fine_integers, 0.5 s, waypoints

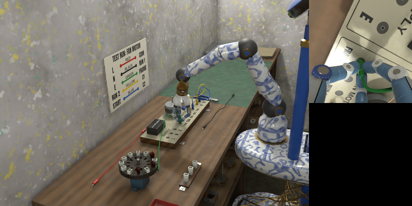R 507 126 60, 10 -1 -100, 100 -1 10, 5, tips 0 -10 144, 9 7 144, -8 7 144. Base. Camera -113 1569 866, 43 -81 -41, -89 -45 -6
50725,12595,6038,21740,21618,942,518,0,-961,14384,872,699,14402,-844,702,14372,0,0,0

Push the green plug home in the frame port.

50769,12605,6190,21764,21637,854,1782,0,-2028,14709,1704,1061,14720,-1764,978,14694,5,0,0
